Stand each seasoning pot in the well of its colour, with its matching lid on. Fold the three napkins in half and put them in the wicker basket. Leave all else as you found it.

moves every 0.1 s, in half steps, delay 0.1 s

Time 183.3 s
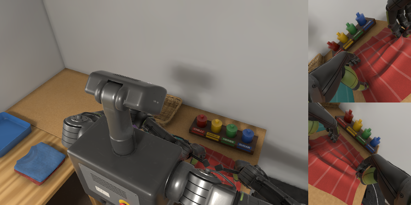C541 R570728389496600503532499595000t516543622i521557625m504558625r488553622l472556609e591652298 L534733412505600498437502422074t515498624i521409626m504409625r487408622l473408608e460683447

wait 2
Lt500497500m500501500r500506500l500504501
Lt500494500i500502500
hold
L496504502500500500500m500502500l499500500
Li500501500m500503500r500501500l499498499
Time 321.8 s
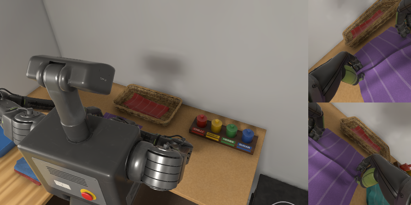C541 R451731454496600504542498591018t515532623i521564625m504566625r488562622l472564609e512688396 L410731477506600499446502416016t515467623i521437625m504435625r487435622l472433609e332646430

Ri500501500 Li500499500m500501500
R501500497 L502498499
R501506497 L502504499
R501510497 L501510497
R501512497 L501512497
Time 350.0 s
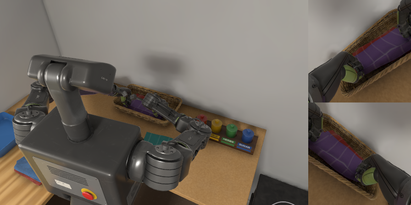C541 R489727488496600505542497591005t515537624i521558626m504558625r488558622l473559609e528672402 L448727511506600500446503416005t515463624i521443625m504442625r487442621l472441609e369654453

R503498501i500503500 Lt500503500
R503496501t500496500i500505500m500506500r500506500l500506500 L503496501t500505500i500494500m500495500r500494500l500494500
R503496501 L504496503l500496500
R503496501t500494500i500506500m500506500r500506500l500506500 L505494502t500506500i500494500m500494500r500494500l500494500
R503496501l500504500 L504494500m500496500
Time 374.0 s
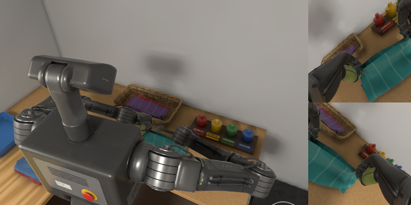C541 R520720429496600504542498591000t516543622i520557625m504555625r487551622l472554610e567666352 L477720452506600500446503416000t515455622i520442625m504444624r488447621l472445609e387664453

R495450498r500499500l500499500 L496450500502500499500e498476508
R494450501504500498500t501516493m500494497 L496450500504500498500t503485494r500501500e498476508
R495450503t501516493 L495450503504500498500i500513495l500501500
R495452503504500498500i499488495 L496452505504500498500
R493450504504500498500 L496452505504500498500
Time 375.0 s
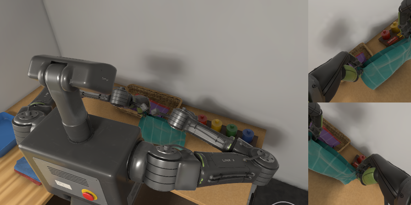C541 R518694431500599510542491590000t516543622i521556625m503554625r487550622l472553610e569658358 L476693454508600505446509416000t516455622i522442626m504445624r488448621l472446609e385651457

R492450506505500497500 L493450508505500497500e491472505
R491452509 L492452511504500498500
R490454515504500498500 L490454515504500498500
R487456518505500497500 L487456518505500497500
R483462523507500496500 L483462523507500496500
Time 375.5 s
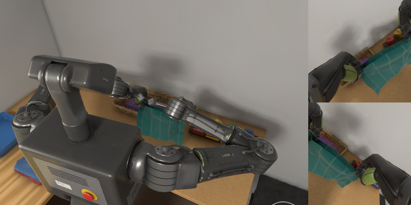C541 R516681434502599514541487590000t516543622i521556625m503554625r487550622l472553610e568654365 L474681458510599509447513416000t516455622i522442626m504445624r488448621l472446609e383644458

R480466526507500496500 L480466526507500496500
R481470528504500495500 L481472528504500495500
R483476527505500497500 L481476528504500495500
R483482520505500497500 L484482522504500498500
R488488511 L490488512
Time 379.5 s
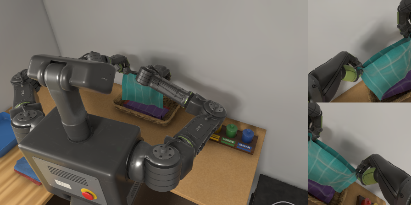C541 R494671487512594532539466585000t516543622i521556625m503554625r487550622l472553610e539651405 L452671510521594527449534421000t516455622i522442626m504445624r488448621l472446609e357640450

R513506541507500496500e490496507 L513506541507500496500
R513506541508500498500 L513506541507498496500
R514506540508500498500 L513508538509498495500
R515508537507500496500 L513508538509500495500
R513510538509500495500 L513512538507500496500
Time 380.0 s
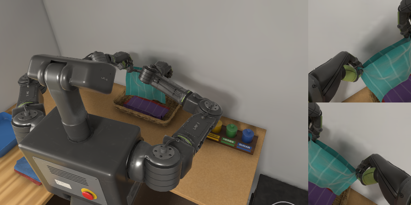C541 R498673499515591538538459583000t516543622i521556625m503554625r487550622l472553610e536651407 L456673522524591534450541424000t516455622i522442626m504445624r488448621l472446609e362643452

R513514538509500495500 L513514538507500496500
R517518536507500496500 L514518535507500496500e527508508
R517520532 L516520534505500497500
R515526528504500498500 L516524530505500497500
R516528526505500497500 L516530526505500497500
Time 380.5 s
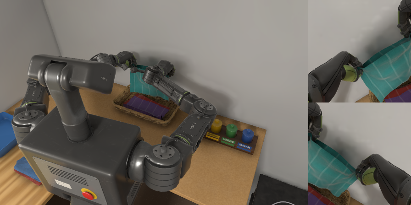C541 R501679510518589543536453581000t516543622i521556625m503554625r487550622l472553610e532653409 L460679534527588538451547426000t516455622i522442626m504444624r488448621l472446609e369646455

R514528522506500499500 L514528522
R512524518e488504504 L511524517504498498500
R510516510504500498500 L508516511
R507506505 L506508506503500501500
R503502501 L504500500
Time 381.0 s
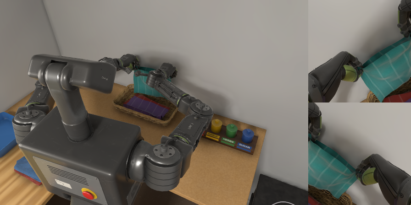C541 R505686516520587546536450579000t516543622i521556625m503554625r487550622l472553610e529655409 L463686539528587541453549427000t516455622i522442626m504444624r488448621l472446609e375651455

hold
hold
hold
hold
hold
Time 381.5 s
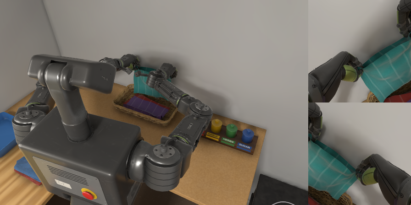C541 R505686516520587546536450579000t516543622i521556625m503554625r487550622l472553610e529655410 L463686539528587541452550428000t516455622i522442626m504444624r488448621l472446609e376651455

R503496496 L503496496
hold
hold
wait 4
R502500495 L499498494
R500504491498498501500 L498502492
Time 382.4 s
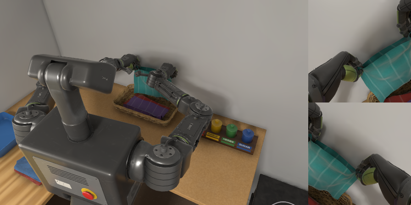C541 R505686516520587546536450579000t516543622i521556625m503554625r487550622l472553610e529655410 L463686539528587541452550428000t516455622i522442626m504444624r488448621l472446609e376651455

R498508488 L496508488497500499500
R496512484497500504500 L494512485496500500500
R494516480496500505500 L492516481495500503500
R493518479495500503500 L492518477495500503500
R492516477495500503500 L490518476495500503500
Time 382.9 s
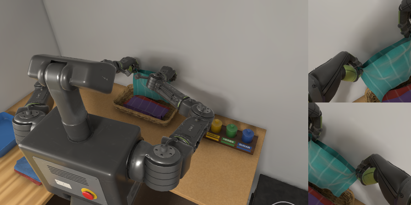C541 R503690513517588544536453581000t516543622i521556625m503554625r487550622l472553610e530657408 L461689536527588538452547426000t516455622i522442626m504444624r488448621l472446609e374652455

R490516476495500503500 L488516477495500503500
R490516476493500504500 L490514476495500503500
R490516476493500504500 L490514473495500503500
R490514476495500503500 L490514476496500505500
R491516475495500503500 L490516476496500505500
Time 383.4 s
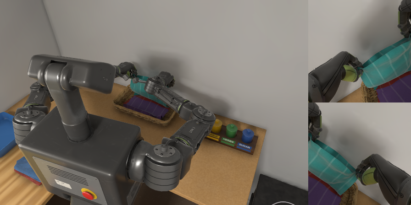C541 R500694508515591539537458583000t516543622i521556625m503554625r487550622l472553610e531660407 L458694531525590534451543424000t516455622i522442626m504444624r488448621l472446609e370654453

R492518477495500503500 L490518476495500503500
R491518478495500503500 L491518478495500503500
R491516478496500502500e501506497 L491516478495500503500
R491516478496500502500e501506497 L491516478495500503500
R491516480496500502500e501506497 L491516480496500502500
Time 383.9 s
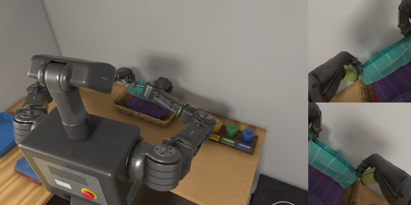C541 R497700501513593535538463585000t516543622i521556625m503554625r487550622l472553610e532662405 L455700525522593529450537422000t516455622i522442626m504444624r488448621l472446609e366655452

R493514483496500502500 L493512483496500502500
R495510487496500502500 L495508487
R497504490 L499504489
R500500496
hold
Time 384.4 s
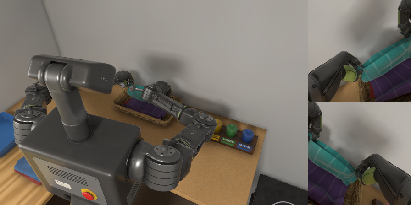C541 R495703498512594532538466586000t516543622i521556625m503554625r487550622l472553610e533664404 L453703521521594527449535421000t516455622i522442626m504444624r488448621l472446609e364656450

hold
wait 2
R500500496 L500500496
R499502494 L499502494498500501500
R497508490499500503500 L497506490
R495510487 L493510488499500503500
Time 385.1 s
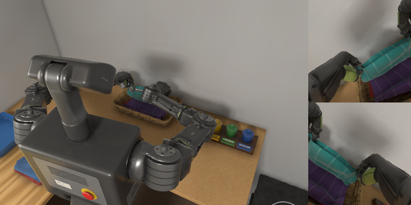C541 R495704498511594532539466586000t516543622i521556625m503554625r487550622l472553610e533664404 L453704521521594527449534421000t516455622i522442626m504444624r488448621l472446609e364657450

R493514483498500501500 L492516486e497498499
R493518483 L493516483496502502500e497498499
R493518483498502501500 L493516483e496504497
R493518483496502502500 L493520483496500502500
R494520485 L494522485
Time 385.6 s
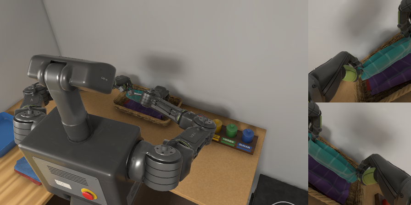C541 R493709494510595530540468586000t516543622i521556625m503554625r487550622l472553610e532667403 L451709517520595524448531420000t516455622i522442626m504444624r488448621l472446609e362657449

R495522487 L495520487
R497524490 L497522490
R500522496 L500522496
R504520503502500499500 L504520503502500499500
R507518510504500498500 L507516510504500500500
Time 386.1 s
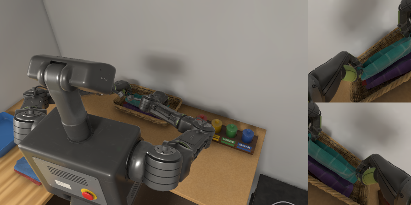C541 R492715492510595529540469586000t516543622i521556625m503554625r487550622l472553610e531670401 L450715515519595524448530420000t516455622i522442626m504444624r488448621l472446609e361660448

R510514515505498497500 L512514514506500499500
R513510516 L511510517505500497500
R514506518504500500500 L511508517504500498500
R512504518506500499500e491494509 L512506518504500498500
R511504517 L512504518505500497500
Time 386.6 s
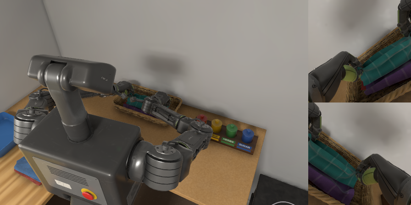C541 R495719497511594533539465585000t516543622i521556625m503554625r487550622l472553610e530672401 L453719521521594527449534421000t516455622i522442626m504444624r488448621l472446609e366664448

R510502515504500498500 L510502515
R507500510 L506500508
R505498504 L505498504502500499500
R503498501502500499500
hold
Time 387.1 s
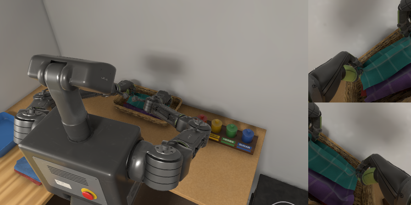C541 R497720501513593535538463585000t516543622i521556625m503554625r487550622l472553610e528671403 L455720524522593529449537422000t516455622i522442626m504444624r488448621l472446609e370665449

R501498497 L501496497
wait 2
R504498500 L503498501
R505500502 L504502503
R505504504 L505504504
R505504504 L505504504
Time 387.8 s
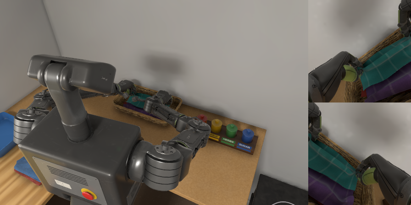C541 R497721501513593535538462584000t516543622i521556625m503554625r487550622l472553610e528671403 L455721525522593530449537422000t516455622i522442626m504444624r488448621l472446609e370665449

R505504504 L505502504
R505504504 L504502503
R504502503t501511496i499491497m501497499r500502500l500502500 L504502503t501491496i499510496m500502499r500499500l500499500
R504500503t500498500i499500499m501503500r500508500l500505500 L504500503t500504500i499502498m500497500r500493500l500494500
R505498504t499491502i500505500m500506500r500511500l500508500 L506498503t499512502i499497500m500495501r500491500l500491500
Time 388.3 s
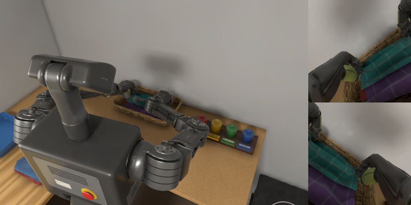C541 R498722503513593535538463584000t516543622i521556625m504555625r487551622l472553610e526671403 L456722527522593530449537422000t516455622i522442626m504444624r488448621l472446609e373666449

R505496504t499488502i500506500m500507500r500510500l500510500 L506498503t499515503i499495500m500493501r500491500
R504496503t500487502i500508501m500508501r500508500 L504496503t500516503i500492501m500492501r500492500l500493500
R504496503i500506501m500506501r500506500l500507500 L504496503t500509501r500494500l500493500
R504496503t500494500i500505500m500506500r500506500l501507500 L504496503t500506500i500495500m500495500r500494500l500493500
R505494502t500496500i500504500m500504500r500505500l501506500 L504494503t500503500i500496500m500496500r500495500l500494500
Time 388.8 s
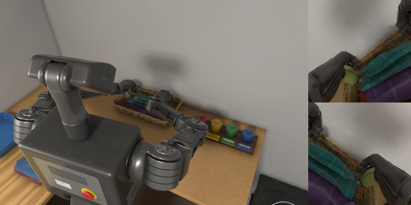C541 R499722505513593535538463584019t515529624i521564626m504564625r487564622l472564609e526671404 L457722528522593530449537422021t515472625i521436626m504436625r488436621l472435609e375666450

R505494502t500496500i500504500m500504500r500504500l500505500 L503494501t500503500i500496500m500496500r500496500l500496500
L504494498
hold
L501496497
hold
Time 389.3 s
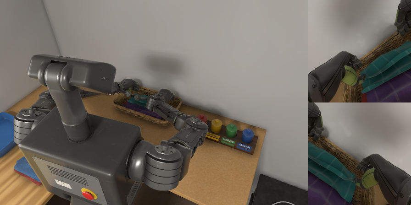C541 R500722506513593535538462584030t515524624i521569626m504569625r487570622l472571610e526671404 L457722529522593530449537422030t515475625i521431626m504431625r488430621l472429609e375665451

hold
R501494497 L501494497l500499500
R501488497498500501500t500499500i500501500m500501500r500501500l500502500 L501488497498500501500t500502500i500499500m500499500r500499500l500498500
R503478496495502503500 L500478496496500502500
R502472495493502504500t500498500i500502500m500502500r500502500 L498472496495500503500t500502500i500498500m500498500r500498500l500498500
R501466493493500504500 L497466495493500504500e500460516
R501460493491500505500 L496462493489500506500
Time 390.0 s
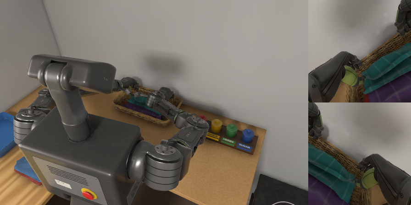C541 R500719506512594533539465585031t515524624i521570626m504570626r487570622l472573610e526669405 L457719529522594528449535422032t515477624i521430626m504430625r487429621l472427609e375662452

R500460491489500506500 L497458490488500507500
R499460489488500507500e507472510 L496460488488500507500
R498462488488500507500e507470510 L496460488489500508500
R498462488488500507500 L494462489489500508500
R499466489488500507500 L497464490489500506500
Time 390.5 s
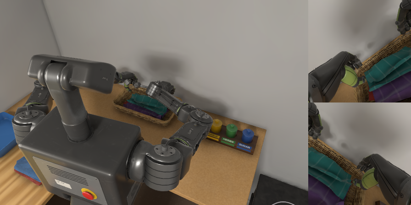C541 R499708503506597523541477588033t515523624i521571626m504571626r487572622l472573610e530662407 L455709527515597517447523418034t515477624i521429626m504428625r487428621l472426609e374650455

R500470491489500506500 L497470490491500505500
R498478492493500504500 L498478492493500504500
R499486494496500502500 L499486494495500503500
R500492496
hold
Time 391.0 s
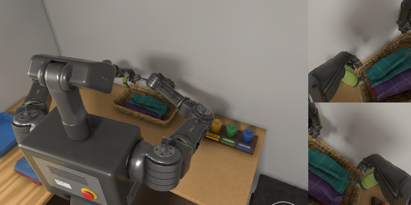C541 R498702501502599515541486590033t515523624i521571626m504571626r487572622l472573610e530658408 L454702525511599510446514417034t515477624i521429626m504428625r487428621l472426609e373645456

hold
R501502497 L501500497
R501508497498500501500m500499500 L501506497i500501500m500501500r500501500l500501500
R500518500 L501516497498500501500
R498524501496500502500t500501500i500499500r500499500l500499500 L501524497496500502500t500499500
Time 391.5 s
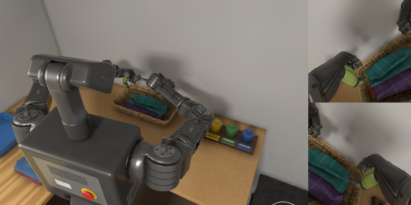C541 R498703501502599514542487590033t515523624i521571626m504571626r487572622l472573610e530659408 L454703525511599509446514417034t515477624i521429626m504429625r487429621l472426609e374646456

R498532501496500502500 L500532500495500503500i500501500
R500534500496500502500i500498500m500499500r500498500 L500536500495500503500t500498500i500501500r500501500l500501500
R498538501495500503500t500501500r500499500 L501536497496500502500t500499500m500501500
R498536501496500505500r500499500l501499500 L499536498496500502500t500499500i500501500m499500500r500501500l500501500
R499536503497500504500t500501500m500499500 L499538498495500503500m500501500
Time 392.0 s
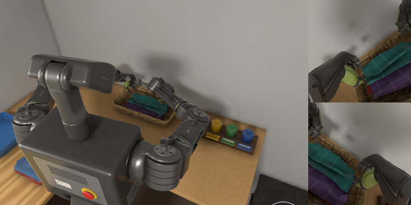C541 R497713502500600509542492590031t515524624i521569626m504570625r487570622l472572610e526662408 L454713526509599505446509416031t515476624i521430626m504430625r488430621l472428609e377649456

R498536501496500502500i500499500r500499500 L502536499496500505500t500499500i500501500r500501500l501501500
R498532501496500502500t500501500m500499500 L502532499497500504500m500502500
R500526500496500502500 L499526498496500502500
R500518500 L499516498m500501500
R501510497498500501500 L501510497
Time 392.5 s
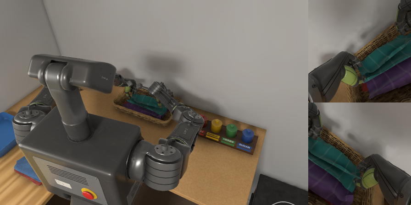C541 R496723503497600506542496591029t515525624i521568626m504569625r487569622l473572610e522665409 L453723526506600500446504416029t515475624i521431626m504432625r488431621l473429609e382654456

R501504497
L500498496
hold
hold
R498500496 L503500496
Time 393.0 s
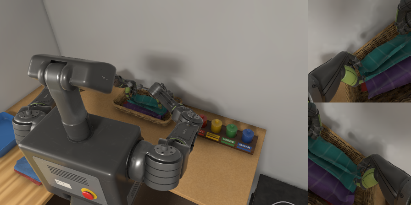C541 R497724503497600505542497591029t515525624i521568626m504569625r487569622l473572610e521666409 L453724526506600501446504416029t515475625i521431626m504432625r488431621l473429609e383655456

R497504495 L504502495
R497508495 L506506494
R498508496 L504510495
R501510497e493498504 L502512495
R501512497 L502512495e512502501
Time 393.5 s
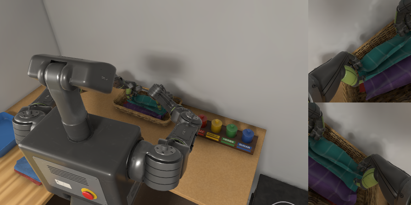C541 R496726503497600505542497591029t515525624i521568626m504569625r487569622l473572610e520667409 L454726526506600501446504416029t515475625i521431626m504432625r488431621l473429609e384656455

R501510497 L502512495
R500510496 L501508497
R503504496
hold
hold
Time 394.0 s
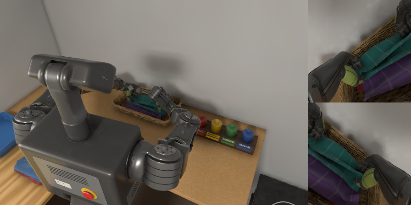C541 R496729503497600505542497591029t515525624i521568626m504569625r487569622l473572610e519667409 L454729526506600501446504416028t515475624i521431626m504432625r488431621l473429609e385657455

Rt500502500i500498500m500499500r500493500l500493500 Lt500495499i500503499m500501500r500506500l500507500
Rt501509498i500494499m500497499 Lt501487497i500507498m500503499
Rt500503499i500497499m500499499 Lt502479494i499511497m500506498
Rt501510497i500494498m500496499r500497500l500497500 Lt502480493i499510497m500506498r500503500
Rt499499500i500499500m500500501l500498500 Lt501488496l500502500
Rt500507499i500496500m500498500 Lt500497500i500503500m500502500r500503500l500502500
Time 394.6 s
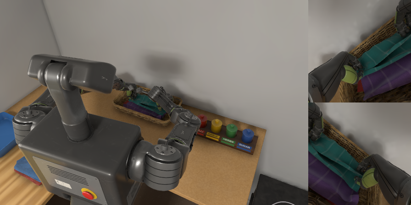C541 R496729503497600505542497591017t516532622i521563624m504566624r487562622l473564610e519667409 L454729526506600501446504416001t517456619i520442623m504437623r488437621l473435609e385657455

Rt501512497i499493499m500497499r500499500 Lt499503502i500500501l500502500
Rt500495502i500502501m500499500r500503500l500503500 Lt499506502m500500501r500503500l500502500
Rt500498501i500501500m500498500r500497500l500497500 Lt500499500i500503500m500502500r500503500l500503500
Rt500504499i500497499m500496500 Lt500496499i500504499m500503500
Rt501518494i500490497m500494499r500495500
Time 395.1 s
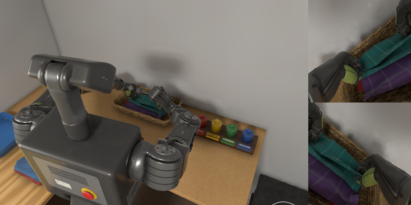C541 R496729503497600505542497591014t516533623i521561625m504564625r487561622l473563610e519667409 L454729526506600501446504416002t516458621i520443624m504439624r488441621l473439609e385657455

Rt499496502i500503501m500501501r500501500l500501500 Lt500498500i500502500r500502500l500502500
Rt499497501i500502501m500501500r500498500l500498500 Lt501492497i500505498m500503499
Rt500505498i500497499m500498499 Lt501489496i500507498m500504499
Rt502518493i499490497m500494498r500497500 Lt501488495i500508497r500501500l500501500
Rt500497502i500500501m500497501r500501500l500501500 Ll500501500
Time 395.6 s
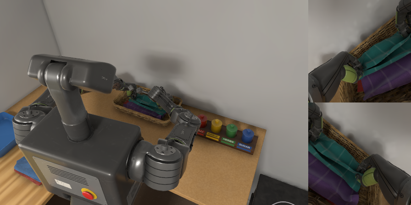C541 R496729503497600505542497591002t516541621i521557624m504560624r487557622l472559610e519667409 L454729526506600501446504416000t516456621i521443624m504443623r488444621l473442609e385657455

Rt500498502i500501501m500501501r500499500l500499500 Li500508498m500502500r500502500l500502500
Rt501507498i500495499m500499500r500498500l500498500 Lt501491497i500507498
Rt502518493i500489496m500495498r500496500l500496500 Lt501489495i500509497m500503499
Lt501488495i499509497m500503499r500501500l500501500
Lt501487495i499510497m500503499r500501500l500501500
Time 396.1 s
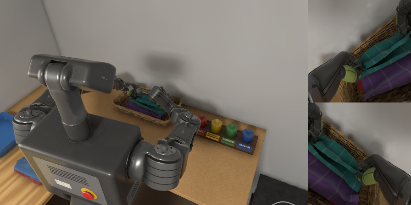C541 R496729503497600505542497591000t516542622i521557625m504558624r487555622l472557610e519667409 L454729526506600501446504416000t516455621i521444624m504444624r488446621l472444609e385657455

Rt502516493
Rt501517493i499489496m501496498r500499500l500499500 Lm500503499r500501500l500501500
Lt501486494i499511496r500502500l500502500
hold
Rm500496499 Li499512496m500502500
hold
R501496497r500499500l500499500 L503496496
R501492497i499488495m500495498 L503492496t502486494i500513495m501501500r500501500l500501500
R501486497 L500486496
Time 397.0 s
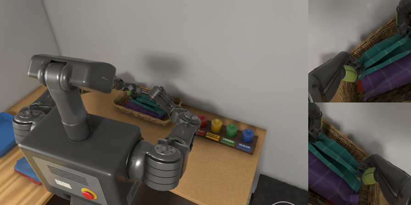C541 R496729503497600505542497591000t516543623i522557625m504556624r487553622l472555610e519667409 L454729526506600501446504416000t515455622i521443625m504448623r488448621l472446609e385657455

R502482495 L499482494m500501500
R501478493 L500476496m500502499r500501500
R499472494 L500470496t502487494l500501500
R500470496 L500468496
R500470496 L499468494
